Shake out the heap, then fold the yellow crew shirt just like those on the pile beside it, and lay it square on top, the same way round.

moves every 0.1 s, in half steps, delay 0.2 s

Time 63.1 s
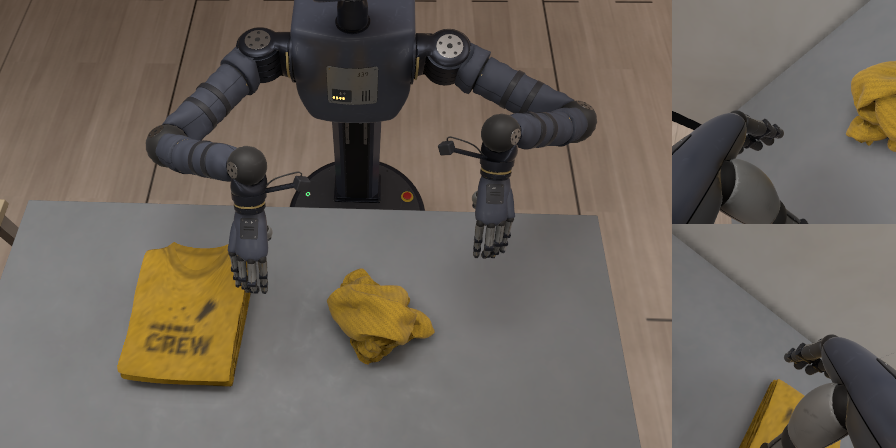C561 R454764375500600500495500400096t515488623i521606624m504606625r487607622l472604602e397753441 L566770396500600500505500600096t515512623i521394624m504394625r487393622l472396602e626762459

hold
R495498507
R485494518500502500500
R471490532502506500500
R459486547502508500500
R449482559502508498500
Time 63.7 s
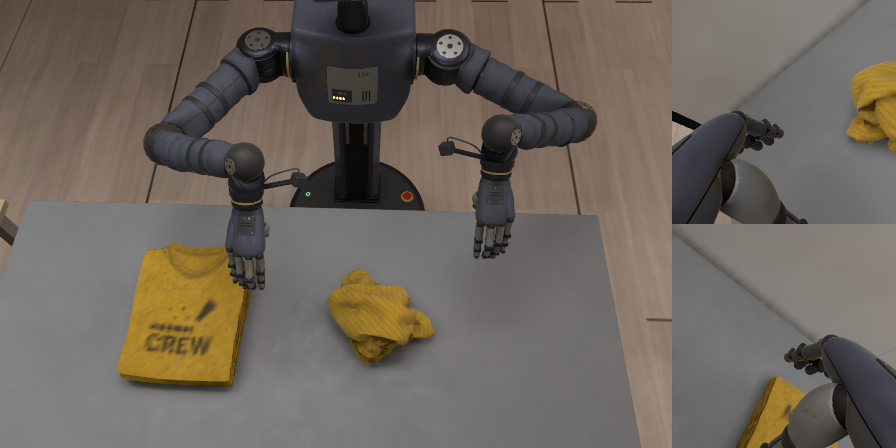C561 R452763377500600500494500400096t515488623i521606624m504606625r487607622l472604602e396753442 L566770396500600500505500600096t515512623i521394624m504394625r487393622l472396602e626762459

R442480567504510499500e444478553
R437480572504510499500e443470561
R437478574504510501500e444470567
R439478574504510501500e450478566
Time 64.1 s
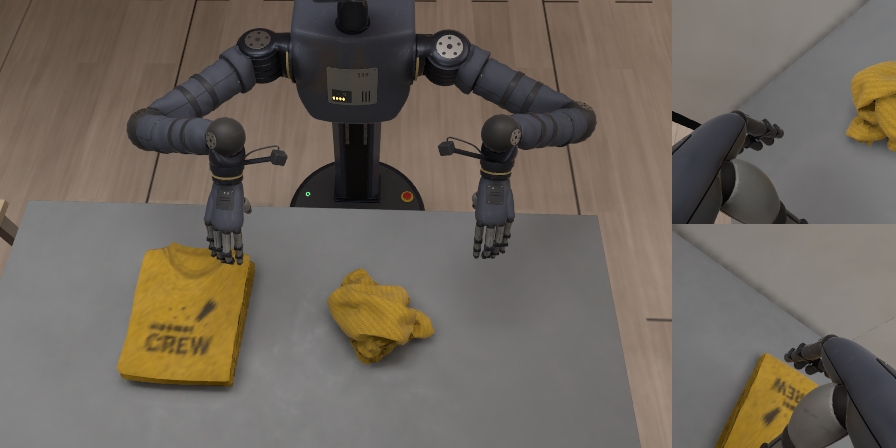C561 R440759391501600502487502401096t515488623i521606624m504606625r487607622l472604602e386751451 L566770396500600500505500600096t515512623i521394624m504394625r487393622l472396602e626762459

R437480572504510499500e453480572
R437480572504510499500e459482573
R437478572504510499500e466490570
R437478572504510499500e470498568
